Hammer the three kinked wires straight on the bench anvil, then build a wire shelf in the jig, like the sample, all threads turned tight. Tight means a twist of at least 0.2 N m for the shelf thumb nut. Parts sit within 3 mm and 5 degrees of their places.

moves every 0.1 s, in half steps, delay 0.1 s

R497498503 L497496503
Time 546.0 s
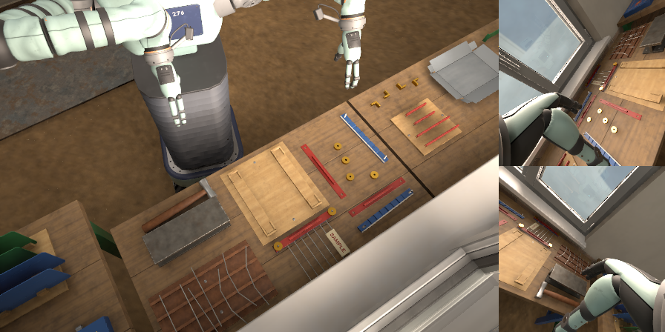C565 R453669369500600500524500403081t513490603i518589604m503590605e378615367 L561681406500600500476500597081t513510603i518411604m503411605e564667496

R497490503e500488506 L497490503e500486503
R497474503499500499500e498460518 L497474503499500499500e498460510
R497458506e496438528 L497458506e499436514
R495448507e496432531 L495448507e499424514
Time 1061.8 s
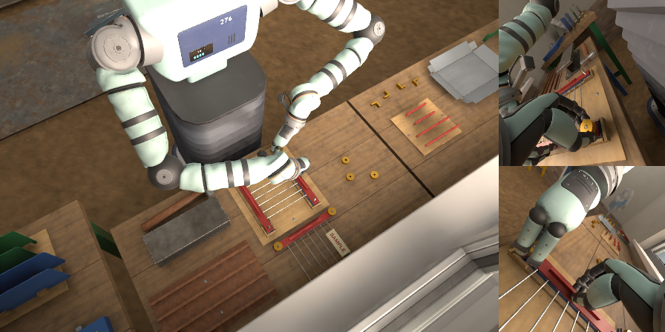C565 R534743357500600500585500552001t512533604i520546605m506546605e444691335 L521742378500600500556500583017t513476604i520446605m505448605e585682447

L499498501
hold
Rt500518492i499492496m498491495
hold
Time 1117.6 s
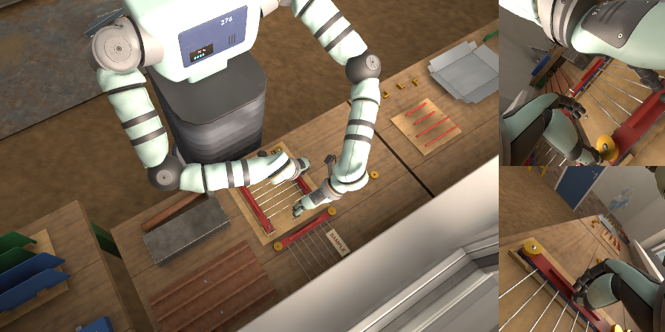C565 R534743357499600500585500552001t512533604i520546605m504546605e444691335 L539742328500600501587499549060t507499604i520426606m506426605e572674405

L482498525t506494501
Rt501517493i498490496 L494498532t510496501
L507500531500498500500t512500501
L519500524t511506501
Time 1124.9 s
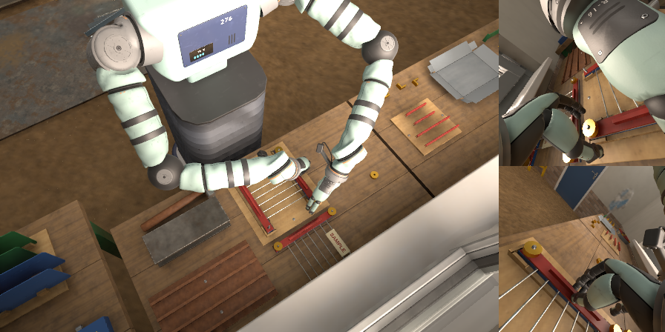C565 R534743357499600500585500552001t512533604i520546605m505546604e444691335 L548742335500600500552500586057t513496604i520426606m506426605e583667415

hold
L497498503
hold
hold
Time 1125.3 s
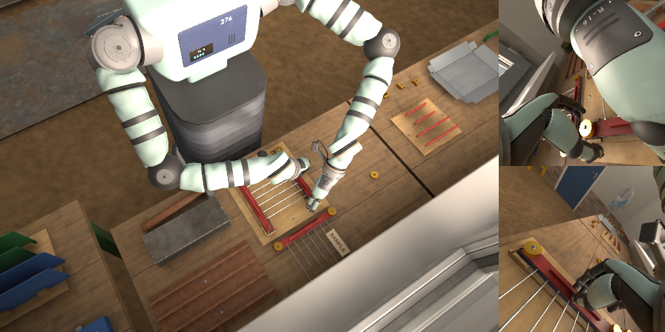C565 R534743357499600500585500552001t512533604i520546605m505546604e444691335 L547742336500600500545500589057t513496604i520426606m506426605e584666417

hold
hold
hold
hold
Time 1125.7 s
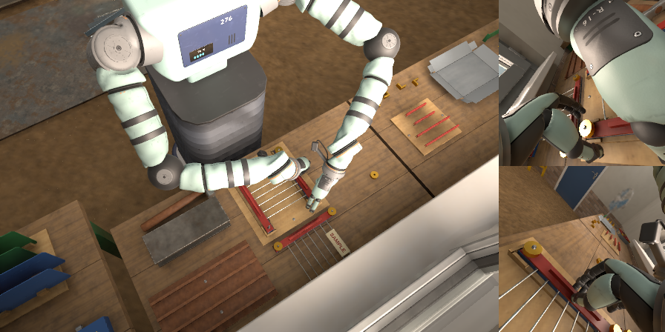C565 R534743357499600500585500552001t512533604i520546605m505546604e444691335 L547742336500600500545500589057t513496604i520426606m506426605e584666417

hold
Lt500496500i500502499m500504500
Lt500494500i500503499m500505500
Li500504500m500505500
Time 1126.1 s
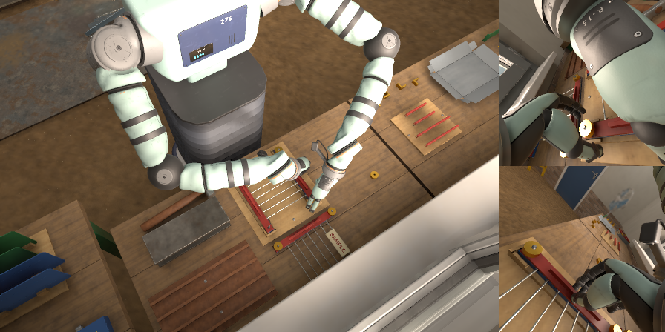C565 R534743357499600500585500552001t512533604i520546605m505546604e444691335 L547742336500600500545500589051t513493604i520428605m506429605e584666417

Lt500495500i500506500m500505500
Lt500495500i500506500m500505500
Li500505500m500505500
Lt500496500i500505500m500505500
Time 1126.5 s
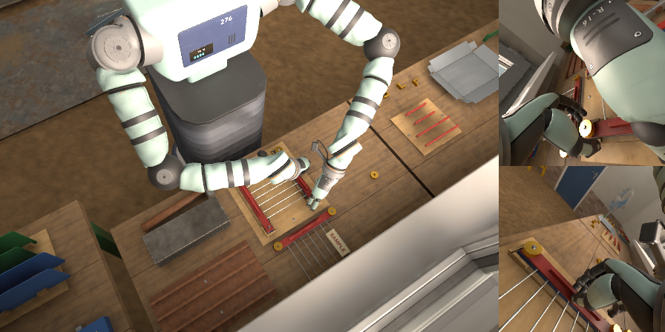C565 R534743357499600500585500552001t512533604i520546605m505546604e444691335 L547742336500600500545500589040t513487604i520434605m505435605e584666416

Lt500496500i500505500m500505500
Lt500496500i500504500m500505500
Lt500496500i500504500m500505500
Lt500496500i500504500m500505500
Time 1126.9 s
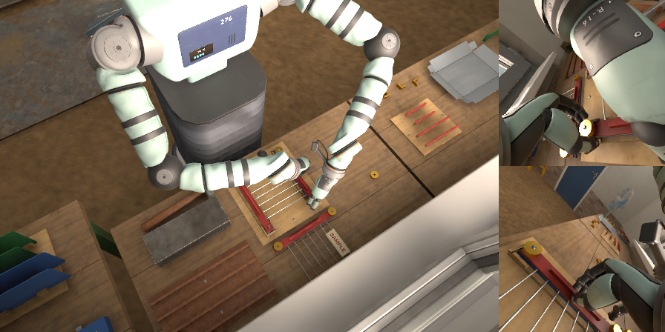C565 R534743357499600500585500552001t512533604i520546605m505546604e444691335 L547742336500600500545500589030t513483604i520440605m505441605e584666417

Lt500496500i500504500m500505500
Lt500496500i500504500m500499500
Lt500496500i500504500m500499500
L499498501t500496500i500504500
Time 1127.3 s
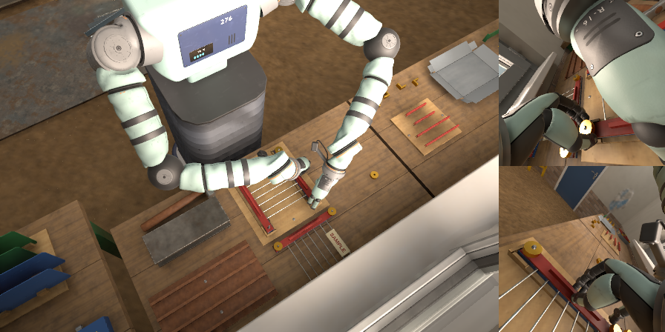C565 R534743357499600500585500552001t512533604i520546605m505546604e444691335 L547742336500600500545500589023t513479604i520444605m506443606e584666416

Lt500499500i500501500m500501500
Lt501488497i499505499m500507498
Lt502478492i498510496m499512495
Lt503472488i498514495m499514494
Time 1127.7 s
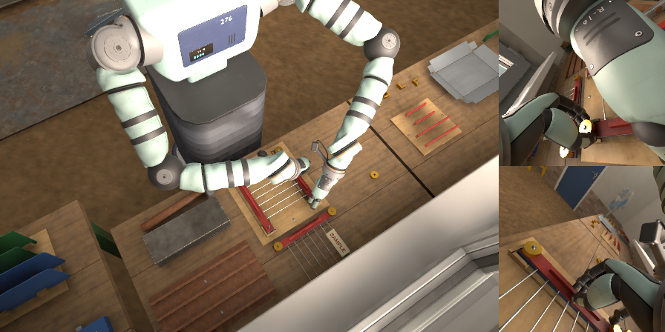C565 R534743357499600500585500552001t512533604i520546605m505546604e444691335 L547742336500600500545500589018t513476604i520446605m505444605e584666416

Lt502479492i499511496m499510496
L497496500500504500500t502477491i499511496m500511495
L499496499500518500500t502480493i498510497m500510496
L500496497500532500500
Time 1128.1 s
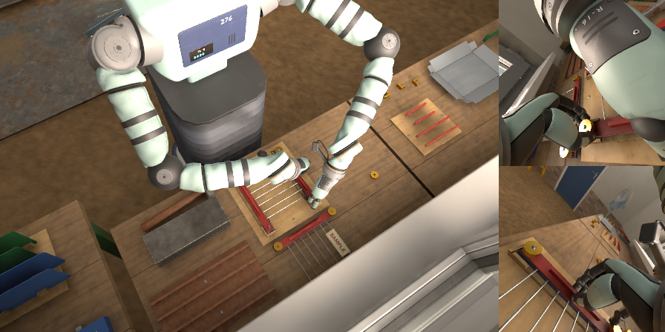C565 R534743357499600500585500552001t512533604i520546605m505546604e444691335 L547743336500600500548500588017t513475604i521447605m505445605e584666416

L500496497499544499500t501477491i498511496m500511496
L499496499499552499500t500474489i498513495m500512495
L499496499500554500500t499471486i498515494m500513494
L499496499499556501500
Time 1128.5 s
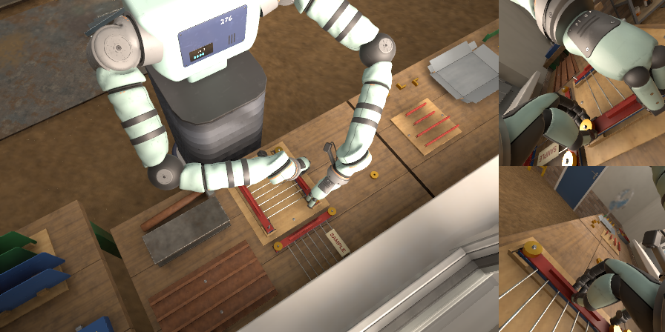C565 R534743357499600500585500552001t512533604i520546605m505546604e444691335 L547743336500600500575500566016t517475604i520447605m505446604e582669414

L497496500499556501500
L497496500500548500500t496472487m500512495
L497496500500528500500
hold
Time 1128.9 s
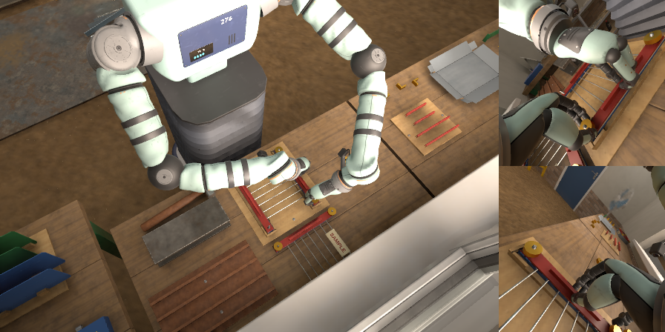C565 R534743357499600500585500552001t512533604i520546605m505546604e444691335 L547743336499600500594501535015t518474604i520447605m505446604e576673409

hold
Lt494472487
Rm500492496
hold
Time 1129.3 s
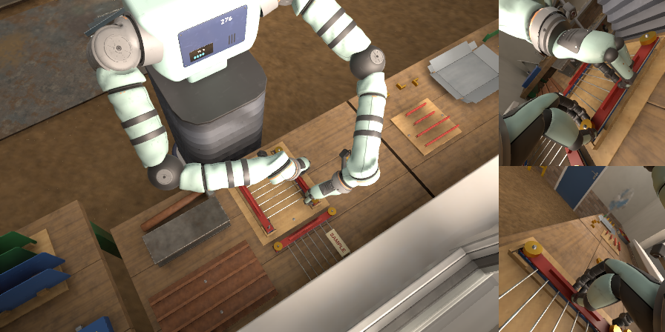C565 R534743357499600500585500552001t512533604i520546605m505546604e444691335 L547743336499600500594501534015t518474604i520447605m505446604e576673409

hold
hold
Lt493472487
L497496500500506500500
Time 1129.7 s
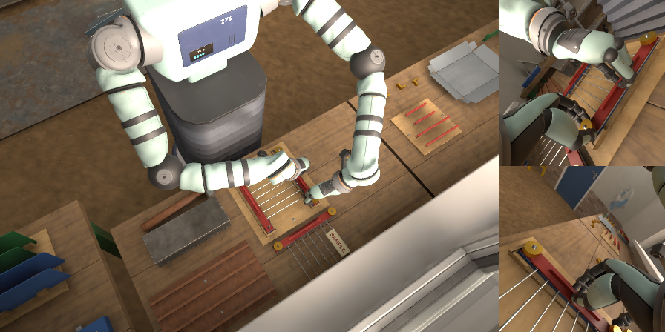C565 R534743357499600500585500552001t512533604i520546605m506546604e444691335 L547743336499600500594501534015t518474604i520447605m505446605e576673409

L497496500500522500500
L499496499499534499500
L499496499499540499500
L497496500501536499500
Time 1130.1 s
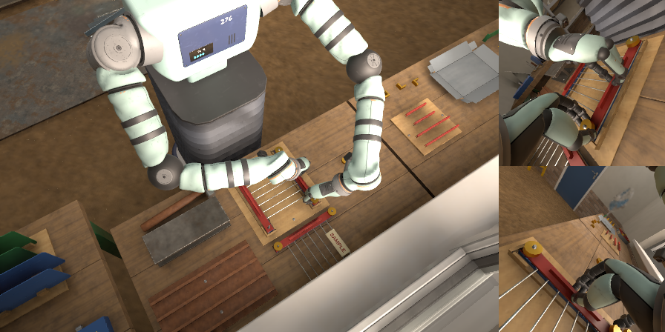C565 R534743357499600500585500552001t512533604i520546605m506546604e444691335 L547743336499600499599501517015t517474604i520447605m505446605e573674406

L497496500501520499500t493472487
hold
hold
L499496499500502500500t492472487i498514495
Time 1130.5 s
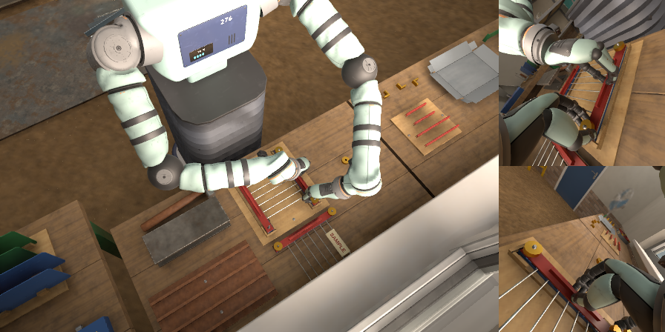C565 R534743357499600500585500552001t512533604i520546605m506546604e444691335 L547743336500600500600500504015t517474604i520447605m505446605e569674402

hold
hold
hold
L497496500t491473487
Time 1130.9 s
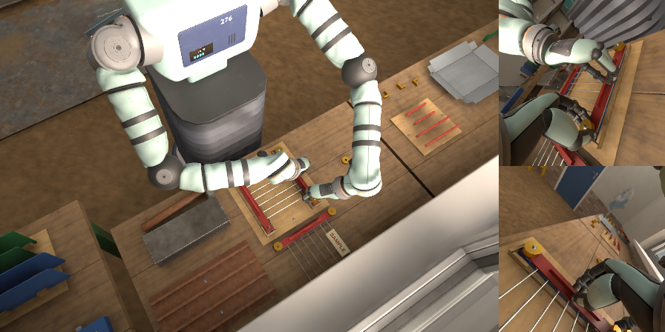C565 R534743357499600500585500552001t512533604i520546605m506546604e444691335 L547743336500600500600500504015t517474604i521447605m505446605e569674401

hold
hold
hold
hold
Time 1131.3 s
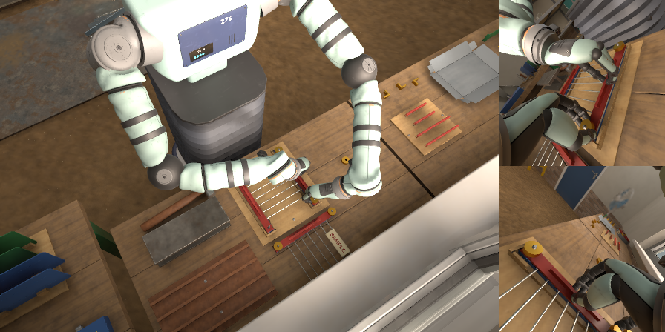C565 R534743357499600500585500552001t512533604i520546605m506546604e444691335 L547743336500600500600500504015t516474604i521447605m505446605e569674401

Lt490472487i497513495
hold
hold
hold
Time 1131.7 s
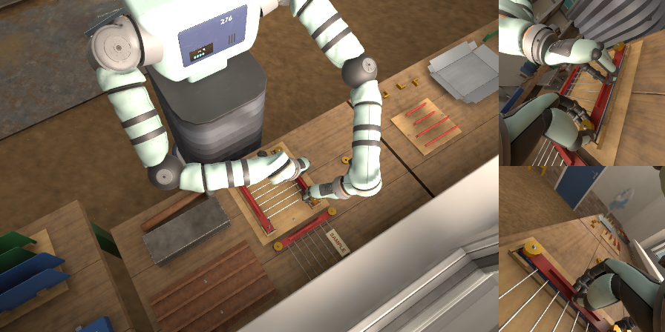C565 R534743357499600500585500552001t512533604i520546605m506546604e444691335 L547743336500600500600500504015t515475604i521447605m505446605e569674401

L499496499
Lt495481493i498509497m500508497e496494493
Lt498495499i500502500m500502500
Lt500501500i500499500m500499500
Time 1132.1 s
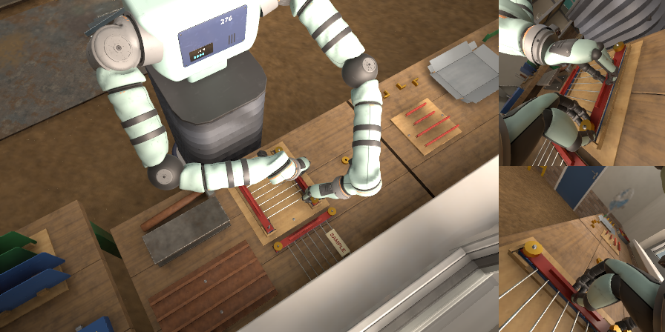C565 R534743357499600500585500552001t512533604i520546605m506546604e444691335 L547742336500600500600500504017t515476604i521447605m505445605e570673401

Lt500501500i500499500m500499500
Lt499501500i500498500m500498500
Lt499501500i500498500m500497500
Lt498507500i500493500m500493500
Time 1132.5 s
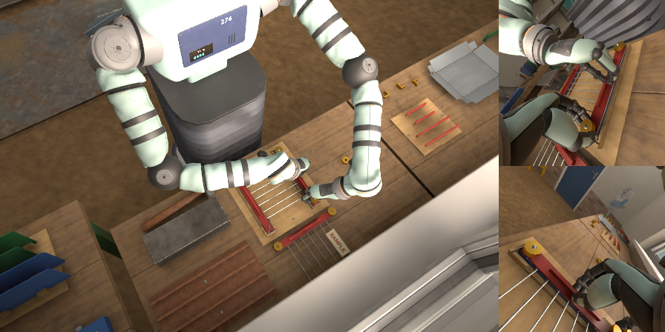C565 R534743357499600500585500552001t512533604i520546605m506546604e444691335 L547742335500600500600500504022t516478605i521444605m505443605e569673401

Lt497508500i499493500m500495500
Lt497506500i499495500
Lt499502500m500499500
L499496501500488500500
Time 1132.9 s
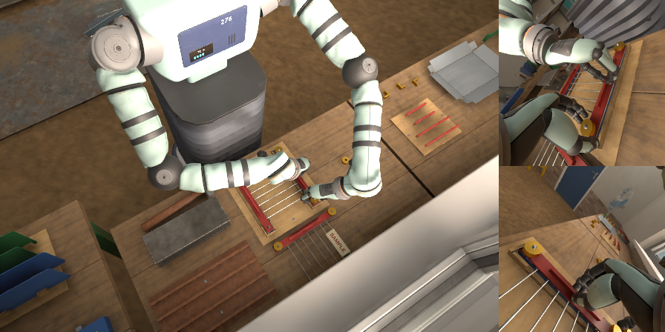C565 R534743357499600500585500552001t512533604i520546605m506546604e444691335 L547742335500600500600500504034t513485605i520438605m505438605e569673401

L499498501500452500500t500499500
Rt502517493 L500498503500422500500
L500496503500410500500e552482561
L500498503500408500500
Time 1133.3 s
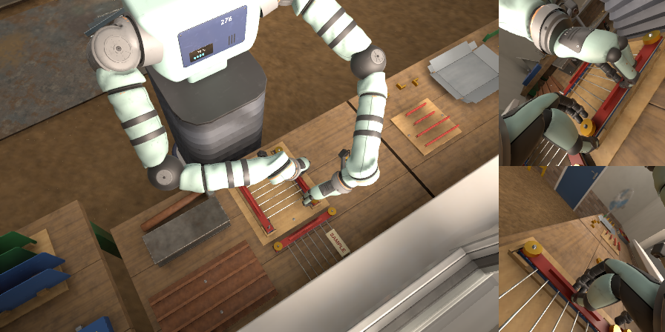C565 R534743357499600500585500552001t512533604i520546605m506546604e444691335 L547743335500600501586499552034t513484605i520438605m505438605e579671411

L499496501499418499500
L497496503497428500500
L496496501497446503500
L496496501500476503500
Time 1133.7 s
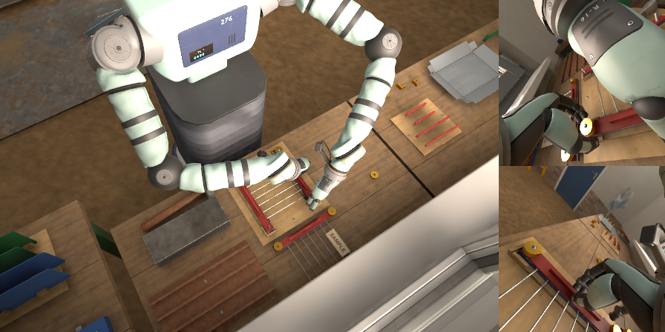C565 R534743357499600500585500552001t512533604i520546605m506546604e444691335 L547743336500600500550500587034t513484605i520438605m505438605e584664414

hold
hold
hold
hold
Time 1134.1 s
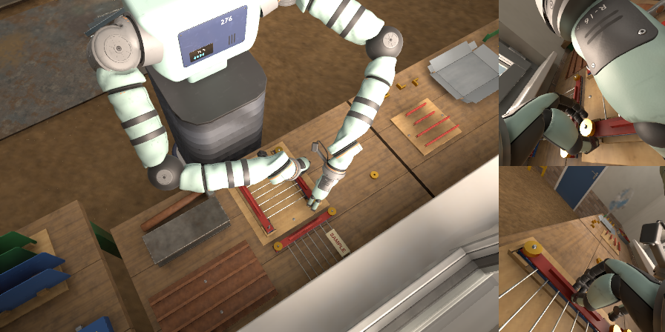C565 R534743357499600500585500552001t512533604i520546605m506546604e444691335 L547742335499600500545500589034t513484605i520438605m505438605e584663414

hold
Lt500498500i500501500m500502500
Lt500495500i500504500m500505500
hold
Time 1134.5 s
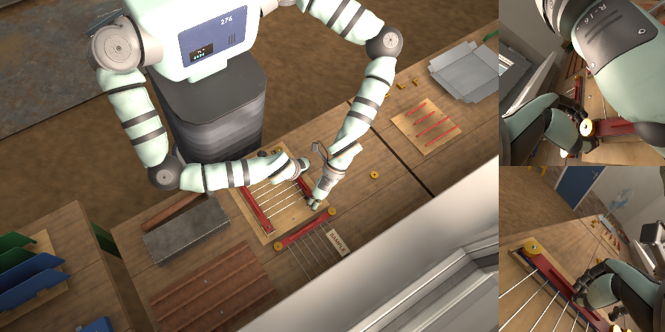C565 R534743357499600500585500552001t512533604i520546605m506546604e444691335 L547742335500600500545500589030t513482605i520439605m505440605e584663414

Lt499495500i500504500m500505500
Lt499496500i500504500m500505500
Lt500496500i500504500m500505500
Lt500501500i500504500m501500500
Lt500497499i500501500m500502499
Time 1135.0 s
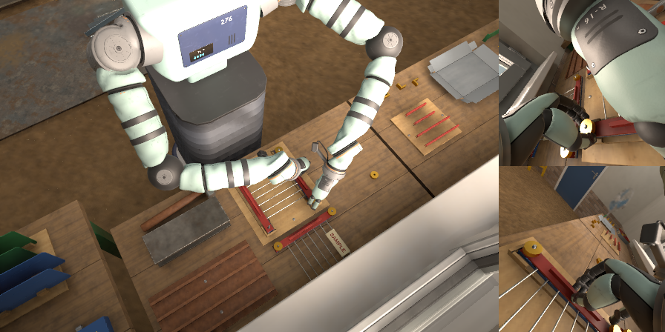C565 R534743357499600500585500552001t512533604i520546605m506546604e444691335 L547742335500600500545500589022t513478605i520444605m505444606e584663414

Lt501484495i499506498m500508496
Lt503475491i498510497m499513495
Li498510497
L499496501500512500500t502478492i498511497
L499496501500528500500
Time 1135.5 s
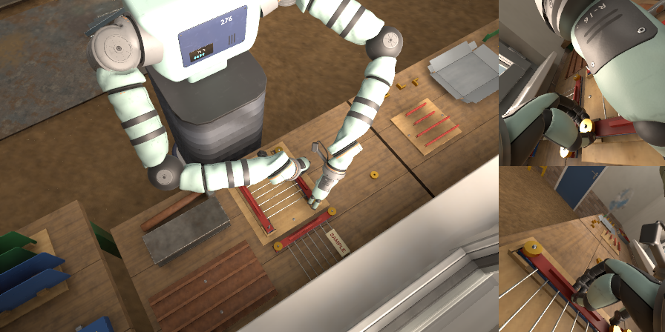C565 R534743357499600500585500552001t512533604i520546605m506546604e444691335 L547743336500600500546500589017t513475604i520445605m505446605e584662414

L499496501499544499500
L499496501499554499500
L497496503500542500500
Lt497479492i499511496
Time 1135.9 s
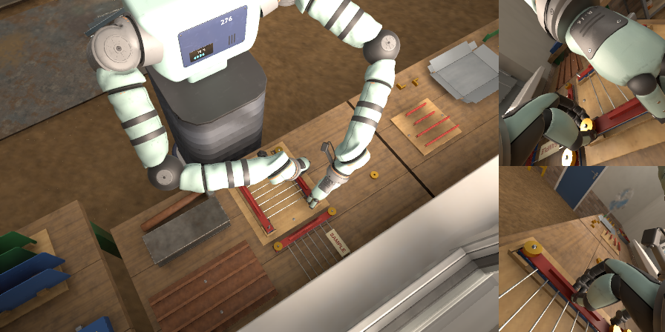C565 R534743357499600500585500552001t512533604i520546605m506546604e444691335 L547743335500600500572500569016t517475604i519445605m504446605e582667413

L497496500500504500500t496476490i499512495m500512494
Lt496473488i499514495m500513494
Lt496470486i498515495m500514493
hold
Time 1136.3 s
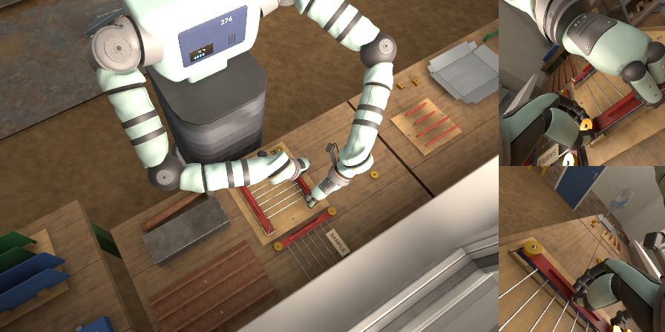C565 R534743357499600500585500552001t512533604i520546605m506546604e444691335 L547743335500600500575500566015t517475604i520446605m504447605e582668413

L499496501
Lt495471486
hold
hold
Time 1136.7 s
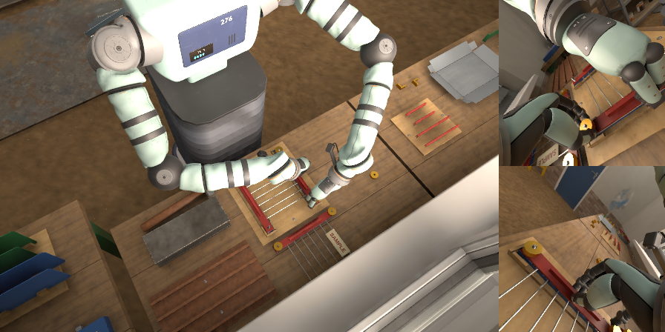C565 R534743357499600500585500552001t512533604i520546605m506546604e444691335 L547743336500600500575500566015t517474604i520446605m503447605e582668413

hold
Lt494471486m502515493
hold
hold
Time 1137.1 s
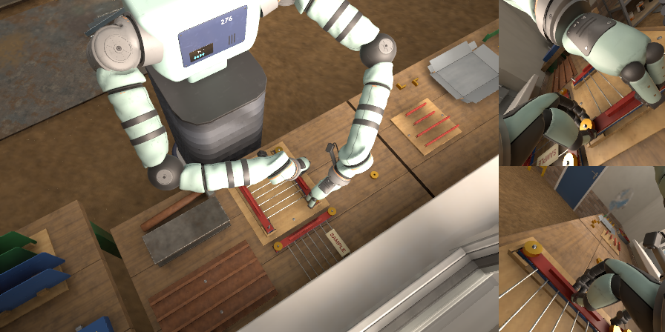C565 R534743357499600500585500552001t512533604i520546605m506546604e444691335 L547743335500600500575500566016t517474604i520446605m505447605e582668413

Lt493471486m499514493
hold
hold
hold
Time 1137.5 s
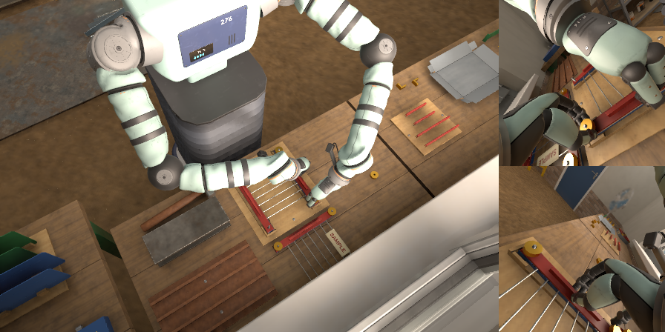C565 R534743357499600500585500552001t512533604i520546605m506546604e444691335 L547743335500600500575500567016t516475604i520446605m506446605e582668413

hold
Lt492471486
hold
hold
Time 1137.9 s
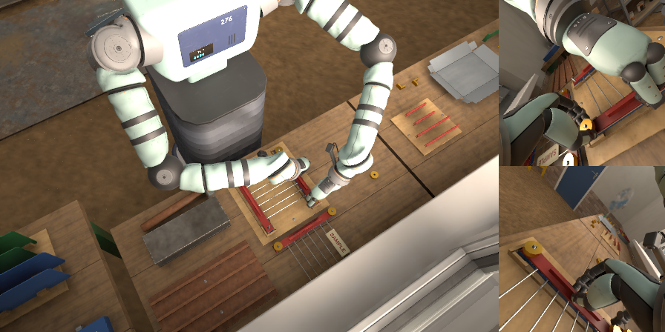C565 R534743357499600500585500552001t512533604i520546605m506546604e444691335 L547743335500600500575500567016t516475604i520446605m506446605e582668413

hold
L499496501500522500500
L497496500500544500500
L497496500500552500500
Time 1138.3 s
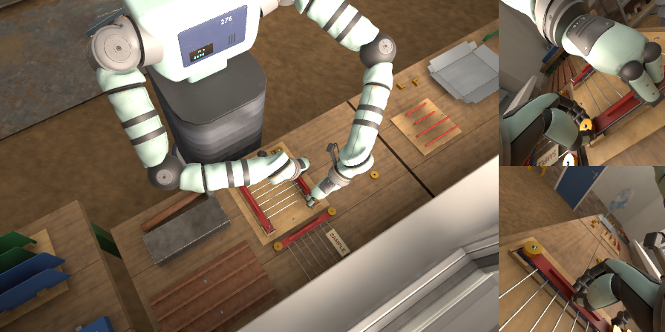C565 R534743357499600500585500552001t512533604i520546605m506546604e444691335 L547743336500600500581500558016t515475604i520446605m506446605e580670412

L497496500500548500500
L497496500500530500500t491471486i499514495
hold
L499496501499504499500
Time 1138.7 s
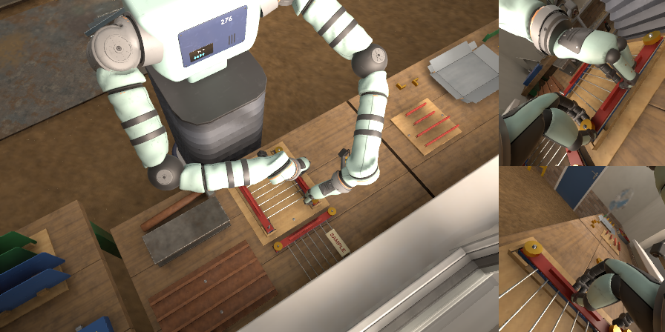C565 R534743357499600500585500552001t512533604i520546605m506546604e444691335 L547743336499600500594500535016t516475604i520446605m506446605e576672408

hold
hold
hold
L500496500500528500500
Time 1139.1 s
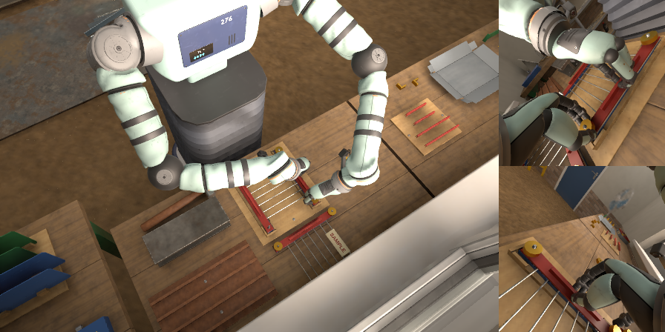C565 R534743357499600500585500552001t512533604i520546605m506546604e444691335 L547743336500600500594500535016t516475604i521446605m506446605e576672408

L500496500500550500500t489471486i498512496m499515494
L497496500500536500500
hold
hold
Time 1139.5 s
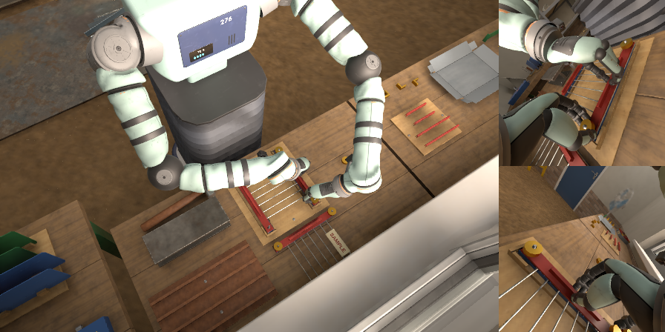C565 R534743357499600500585500552001t512533604i520546605m506546604e444691335 L547742336499600500599501513016t516475604i521446605m506446605e572673403

hold
hold
L499496499500526500500
L499496499500546500500
L497496500500534500500
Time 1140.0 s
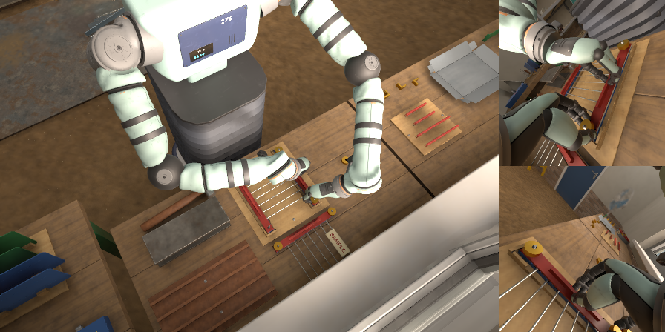C565 R534743357499600500585500552001t512532604i520546605m506546604e444691335 L547742336499600500600501505015t516474604i522447605m506445606e570673402

Lm499517492
hold
hold
L496496498
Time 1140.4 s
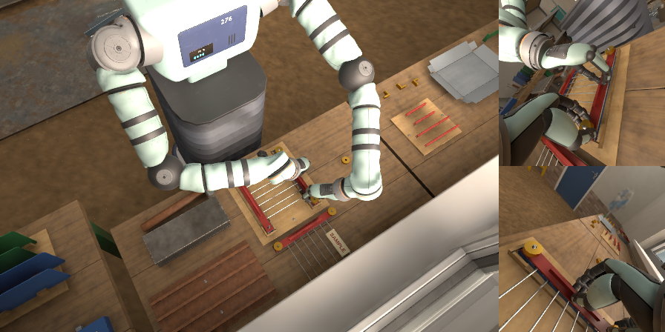C565 R534743357499600500585500552001t512532604i520546605m506546604e444691335 L547742336499600500600501492014t517473604i521448605m504445606e567673398

Lm501518491
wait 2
Rt501509497i499495498m499496498 Lt494486495i499505498m501510496
Rt501500500i500499500m500499500 Lt500499500i500500501m500500501
Rt500499500i500501500m500501500 Lt500501500i500499500m500499500
Rt500499500i500502500m500502500 Lt498501500i500499500m500498500
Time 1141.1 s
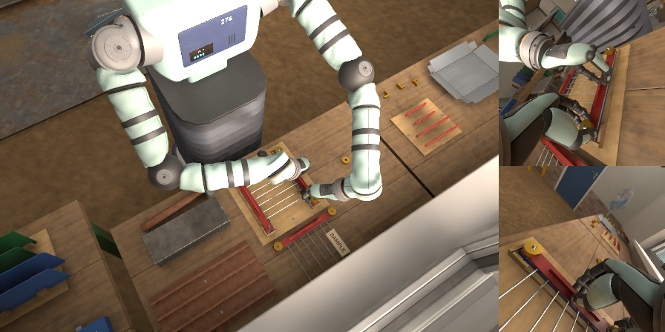C565 R534743357499600500585500552002t512532604i520546605m505546605e444691335 L547742336499600500600501491015t519474604i522447605m503445606e566673398

Rt500498500i500502500m500502500 Lt497501499i500498499m500497499
Rt500498500i500503500m500503500 Lt497502500i500497500m500497500
Rt500493499i500508500m500506500 Lt495509500i500491500m500492500
Rt501494500i500510501m500507501 Lt493512500i499490500m501493500
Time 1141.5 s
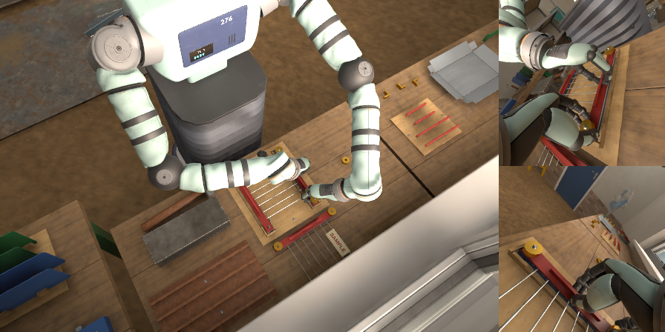C565 R534743357500600500585500552006t512529605i520547605m505548605e444691335 L547742336499600500600501491021t519477604i522444605m503442605e566673398

Rt501496500i500510501m500507501 Lt494510500i498493500m502495500
Ri501509501m500506501 Lt497504500
Ri501501500
Ri500497500 Lt500499500
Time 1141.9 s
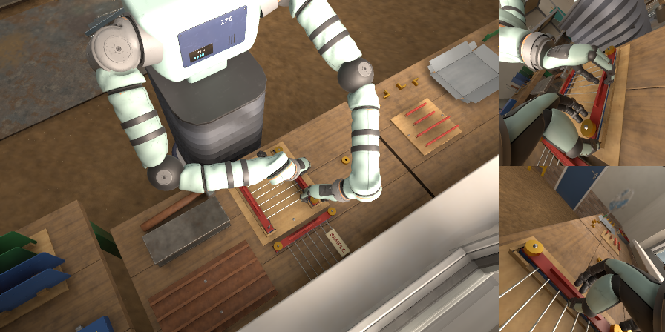C565 R534743357500600500585500552020t513524604i520558605m505555605e444692335 L547742335499600500600501491039t512487604i520435605m505436606e566673398

R499490501m500499500 L499490501
R499474501m500498500 L499476501
R499460501i500499500m500498500 L497460503e515476502
R499450501 L497450503
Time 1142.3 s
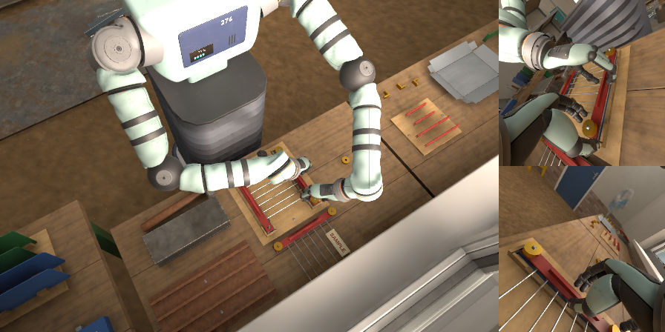C565 R534740357500600500585500552019t513524604i520555605m505556605e444690334 L547739335499600500600501491039t512487604i520435605m505436606e569670399

R499452501m500499500 L498450504
R499462501 L498460504
R499474501 L499474501
hold
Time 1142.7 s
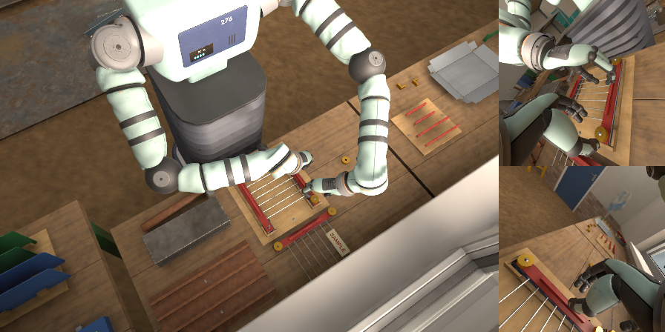C565 R534732357500600500585500552018t513524604i520555605m505555605e444686331 L547731336500600500600500491038t512486604i520435605m505436606e572666400

hold
hold
R499502501 L497502503e494516497
R499518501e503514492 L497518503e494552503
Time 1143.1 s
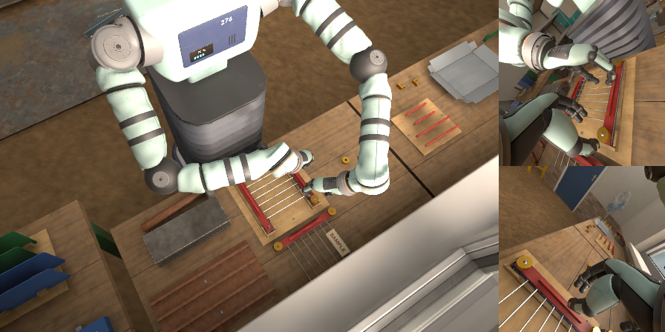C565 R534731357499600500585500552018t513524604i520555605m505555605e444686331 L547730335499600500600501491038t512486604i520435605m505436606e572666400

R499536501e505528482 L499536501e496582504
R500544500e505538479 L501548501501500499500e499590501
R500544500e507538478 L500544500e503580500
R499534501e507534475 L499532501e508570500
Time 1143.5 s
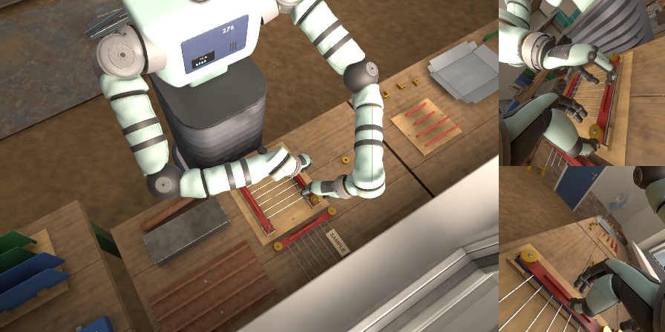C565 R534740357499600500585500552018t513524604i520555605m505555605e445693327 L547739336499600501600501491038t512486604i520435605m505436606e572685401

R497516503e507524475 L497514503e513554502
R497498503e505504482 L499498501497500500500e504526499
Re502494496
hold
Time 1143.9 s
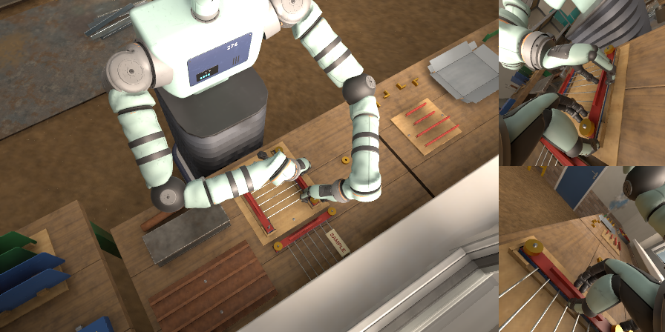C565 R534743357500600500585500552018t513524604i520555605m505555605e446696323 L548742335500600500600500491038t512486604i520435605m505436606e575692402

hold
hold
R500478500
R496456498t501506499i500497499m500497499
